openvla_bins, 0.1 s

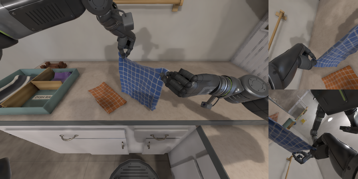R 103 -51 301, -70 -58 41, -71 49 -51, 0, tips 15 42 123, 16 54 124, 7 45 63, -10 43 56, -22 42 51. L -44 -154 404, -19 56 81, -70 49 -51, 0, tips 15 -41 123, 17 -54 124, 7 -45 63, -10 -43 56, -22 -42 51. Base. Head 0 42. Camera 434, 0 -72 -69

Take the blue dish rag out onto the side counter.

130 128 130 128 128 128 0 128 128 128 128 128 128 128 128 128 128 128 128 128 128 128 129 128 131 128 128 128 0 128 128 128 128 128 128 128 128 128 128 128 128 128 128 128 128 128 128 128 128
